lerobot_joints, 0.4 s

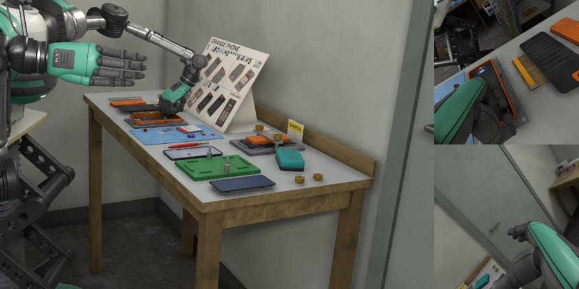R joints 21 18 55 139 -105 91 -121, 393 -346 1167, 54 82 -20, 84 -54 9, 96, tips 15 -12 123, 21 106 124, 4 106 125, -13 107 122, -28 104 102. L joints 108 71 -121 81 107 -98 -140, 390 485 835, 3 24 -97, 86 49 15, 3, tips 18 -33 106, 18 -59 108, 7 -43 69, -10 -41 61, -21 -40 56. Torso joints 228. Camera 645 -1410 1354, -4 95 -31, 100 7 7
{"right_j1.pos": 20.7, "right_j2.pos": 17.7, "right_j3.pos": 55.4, "right_j4.pos": 138.5, "right_j5.pos": -104.8, "right_j6.pos": 91.4, "right_j7.pos": -120.6, "right_grip.pos": 100, "right_thumb_x.pos": 14.9, "right_thumb_y.pos": -12.0, "right_thumb_z.pos": 123.1, "right_index_x.pos": 21.1, "right_index_y.pos": 105.6, "right_index_z.pos": 124.2, "right_middle_x.pos": 3.9, "right_middle_y.pos": 106.3, "right_middle_z.pos": 125.3, "right_ring_x.pos": -12.6, "right_ring_y.pos": 106.7, "right_ring_z.pos": 121.6, "right_little_x.pos": -28.1, "right_little_y.pos": 104.3, "right_little_z.pos": 102.2, "left_j1.pos": 108.1, "left_j2.pos": 70.7, "left_j3.pos": -121.2, "left_j4.pos": 80.5, "left_j5.pos": 106.7, "left_j6.pos": -97.8, "left_j7.pos": -139.6, "left_grip.pos": 3, "left_thumb_x.pos": 18.2, "left_thumb_y.pos": -33.4, "left_thumb_z.pos": 105.9, "left_index_x.pos": 18.1, "left_index_y.pos": -59.4, "left_index_z.pos": 108.1, "left_middle_x.pos": 6.6, "left_middle_y.pos": -43.4, "left_middle_z.pos": 68.5, "left_ring_x.pos": -9.7, "left_ring_y.pos": -40.8, "left_ring_z.pos": 61.0, "left_little_x.pos": -21.5, "left_little_y.pos": -39.6, "left_little_z.pos": 55.5, "t1.pos": 227.6}

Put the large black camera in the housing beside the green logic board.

{"right_j1.pos": 20.7, "right_j2.pos": 17.7, "right_j3.pos": 55.4, "right_j4.pos": 138.5, "right_j5.pos": -104.8, "right_j6.pos": 91.4, "right_j7.pos": -120.6, "right_grip.pos": 100, "right_thumb_x.pos": 14.9, "right_thumb_y.pos": -12.0, "right_thumb_z.pos": 123.1, "right_index_x.pos": 21.1, "right_index_y.pos": 105.6, "right_index_z.pos": 124.2, "right_middle_x.pos": 3.9, "right_middle_y.pos": 106.3, "right_middle_z.pos": 125.3, "right_ring_x.pos": -12.6, "right_ring_y.pos": 106.7, "right_ring_z.pos": 121.6, "right_little_x.pos": -28.2, "right_little_y.pos": 104.3, "right_little_z.pos": 102.2, "left_j1.pos": 108.0, "left_j2.pos": 70.6, "left_j3.pos": -121.2, "left_j4.pos": 80.4, "left_j5.pos": 106.8, "left_j6.pos": -97.7, "left_j7.pos": -139.6, "left_grip.pos": 9, "left_thumb_x.pos": 18.3, "left_thumb_y.pos": -29.0, "left_thumb_z.pos": 106.4, "left_index_x.pos": 18.1, "left_index_y.pos": -62.5, "left_index_z.pos": 107.0, "left_middle_x.pos": 6.5, "left_middle_y.pos": -43.4, "left_middle_z.pos": 68.4, "left_ring_x.pos": -9.8, "left_ring_y.pos": -41.0, "left_ring_z.pos": 61.6, "left_little_x.pos": -21.1, "left_little_y.pos": -39.5, "left_little_z.pos": 56.3, "t1.pos": 227.5}
